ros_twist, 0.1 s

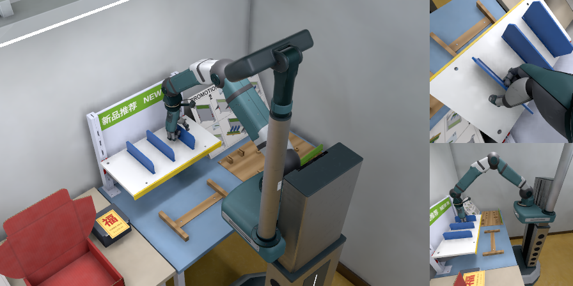R 604 17 203, 6 -60 -80, -8 79 -60, 15, tips 23 34 125, 23 62 89, 5 65 92. Base. Camera -626 809 1466, 58 -45 -68, -62 -79 0

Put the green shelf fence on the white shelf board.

twist: {linear: {x: 0.000, y: 0.000, z: 0.000}, angular: {x: 0.00, y: 0.00, z: 0.00}}
gripper: {position: 0.017}
thumb: {thumb_x: -0.047, thumb_y: 0.125, thumb_z: -0.029}
index: {index_x: 0.000, index_y: 0.000, index_z: 0.000}
middle: {middle_x: 0.000, middle_y: 0.000, middle_z: 0.000}
cmd_vel: {linear: {x: 0.000, y: 0.000}, angular: {z: 0.00}}
